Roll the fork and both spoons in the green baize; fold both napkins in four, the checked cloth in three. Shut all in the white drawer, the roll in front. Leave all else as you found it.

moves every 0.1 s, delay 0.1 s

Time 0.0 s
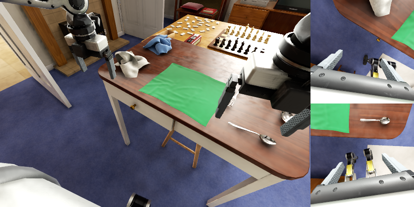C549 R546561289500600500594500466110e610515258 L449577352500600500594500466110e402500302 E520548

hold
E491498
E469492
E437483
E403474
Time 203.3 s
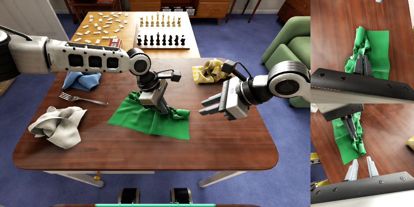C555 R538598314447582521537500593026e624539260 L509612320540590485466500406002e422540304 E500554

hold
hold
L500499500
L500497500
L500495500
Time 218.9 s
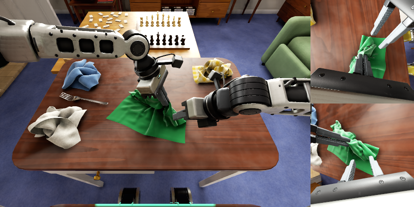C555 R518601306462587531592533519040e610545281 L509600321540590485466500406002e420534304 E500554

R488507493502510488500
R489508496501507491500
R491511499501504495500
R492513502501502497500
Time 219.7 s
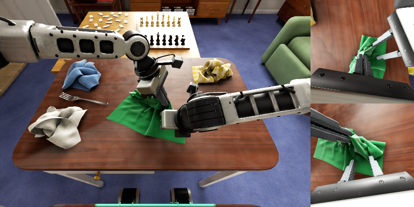C555 R511610306479591537598519508040e594552292 L509600321540590485466500406002e421535304 E500554

R499506503
R499504502
hold
hold
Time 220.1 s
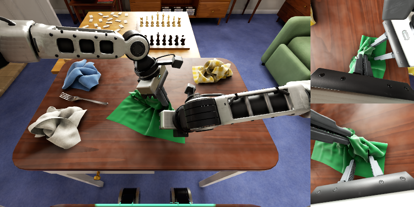C555 R511613307479591537598519508040e594554292 L509600321540590485466500406002e421535304 E500554

hold
R501500500500500500493
hold
R500500500500500500493
hold
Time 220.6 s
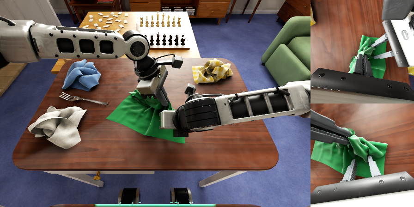C555 R511613307479591537598519508033e594554292 L509600321540590485466500406002e421535304 E500554

R500500500500500500493
hold
R500500500500500500493
hold
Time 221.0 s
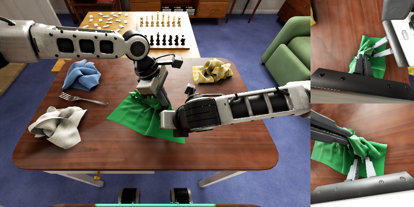C555 R511613307479591537598519508012e594554292 L509600321540590485466500406002e421535304 E500554

R500500500500500500496
hold
R500500500500500500497
hold
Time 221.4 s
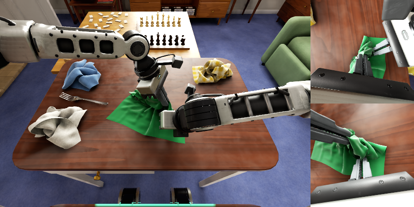C555 R511613307479591537598519508002e594554292 L509600321540590485466500406002e421535304 E500554

hold
hold
R500500500500500500497
R500500500500500500504
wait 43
L500501500
L499503501
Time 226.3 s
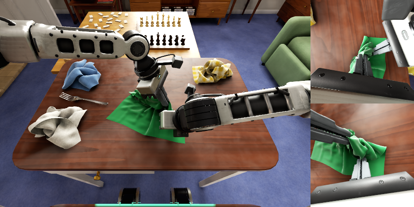C555 R511613307479591537598519508002e594554292 L509600321540590485466500406002e421535304 E500554

L499506501
L499508501
L499510501
L498510502
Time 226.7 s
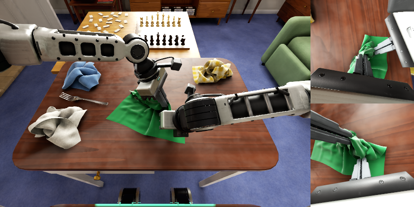C555 R511613307479591537598519508002e594554292 L508603321540590485466500406002e421536304 E500554

L498509502
L498508501
L499507501
L499504501
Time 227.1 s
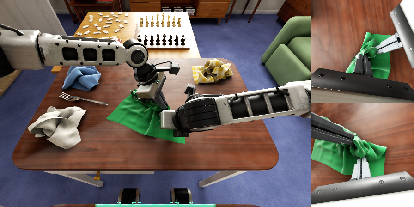C555 R511613307479591536598519508002e594554292 L507607322540590485466500406002e421539304 E500554

L500502500
hold
hold
hold
L500500500500500500518
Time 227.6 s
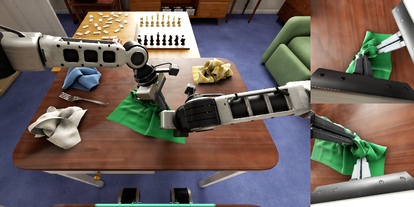C555 R511613307479591536598519508002e594554292 L507608322540590485466500406002e421539304 E500554

hold
hold
hold
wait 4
L498495501
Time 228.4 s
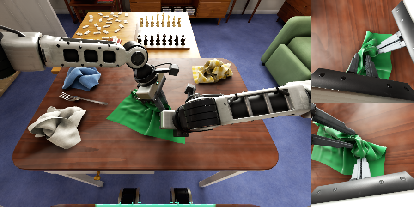C555 R511613307479591536598519508002e594554292 L507608322540590485466500406020e421539304 E500554

L496490501
L492483501
L488479501500499501500
L481479502501498503500
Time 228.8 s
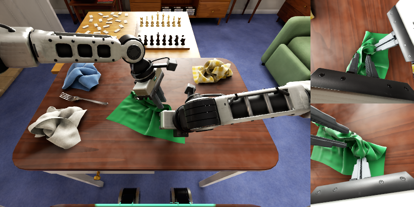C555 R511613307479591536598519508002e594554292 L504601322540591486467500406020e417536303 E500554

L474481502502498505500e482481494
L469484501502497506500e480481492
L466487501501497507500e482482491
L467490501501497507500e481487490
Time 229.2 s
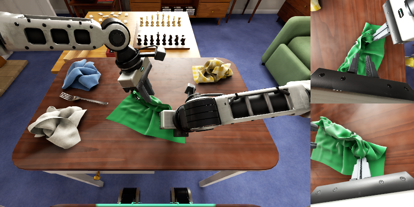C555 R511612307479591537598519508002e594554292 L493594323534594490470500405020e411530301 E500554

L471491500502497507500e485488491
L479494500502498505500
R500499500 L487496500501498503500
L493498500
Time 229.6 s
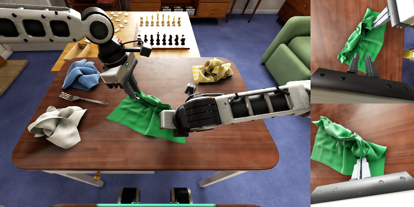C555 R511612307479591536598519508002e594554292 L482591323526596493474500403020e404524297 E500554

hold
hold
hold
R501498500499499500500
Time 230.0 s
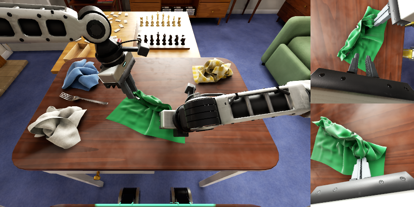C555 R511612307479591537598519508002e594554292 L481590323526596493475500403020e403524296 E500554

R503496501498498499500
R505494503497497499500
R507492504495496499500
R509490504494495498500
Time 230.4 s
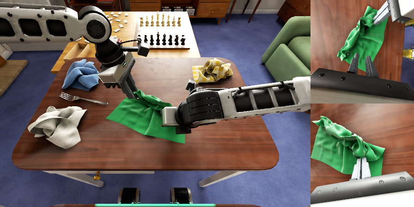C555 R513610308479593531598518512002e596550292 L481591323526596493475500403020e403524296 E500554

R510488505494494498500e509480500
R511488506493494498500e509481499
R511489506493494498500
R510491506492494499500
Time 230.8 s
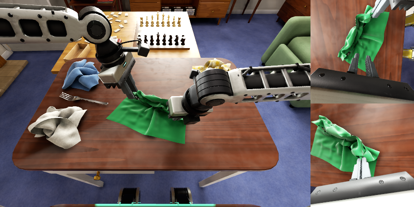C554 R517606310479595521597517518002e599545292 L481591323526596493475500403020e403524296 E500554

R510493508492494499500
R509495510491494498500
R509496512490494498500
R509497512489494499500
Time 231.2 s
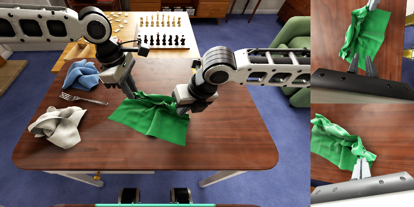C554 R521603314480598507595518524002e601540291 L481591323526596493475500403020e403524296 E500554

R509498512489494499500
R508498512489495498500
R508498512490495499500
R507500512490496499500
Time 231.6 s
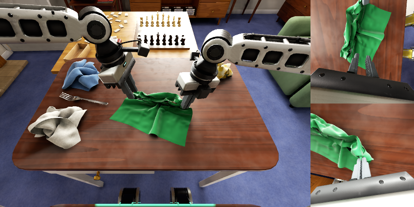C555 R525602319482598489593521529002e599539293 L481591323526596493475500403020e403524296 E500554

R506503512490497499500
R504505513491498500500
R503507513492500500500
R503507513492500500500
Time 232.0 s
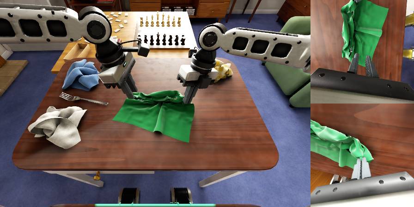C555 R527604325483595473592525529002e593541297 L481591323526596493475500403020e403524296 E500554

R503507513491500500500
R503506513492500500500
R502506511493500500500
R502504508495500499500
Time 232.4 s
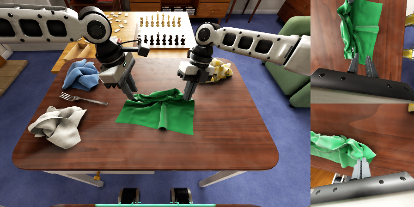C555 R528606330483591462592528526002e588543299 L481591323526596493475500403020e403524296 E500554

R501502505497500499500
R501501503499500500500
hold
hold
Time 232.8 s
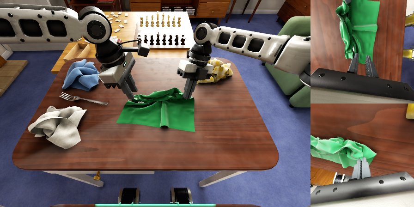C555 R529607332483589458592529525002e584544301 L481591323526596493475500403020e403524296 E500554

hold
R500502500501500500500
R500504500502500500500
R500506500504500500500
R500507500505500500500
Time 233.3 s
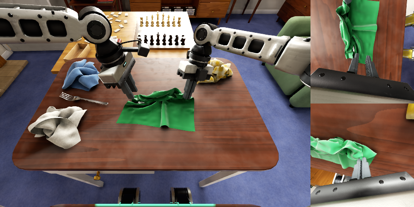C555 R529608332483590460592529525002e584544301 L481591323526596493475500403020e403524296 E500554

R500507500505500500500e505499498
R500505500e503498499
R500502500502500500500
R500501500
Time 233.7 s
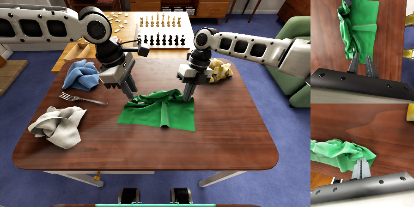C554 R529611332483592466592527527002e586544300 L481591323526596493475500403020e403524296 E500554

hold
hold
R500500500500500500522
hold
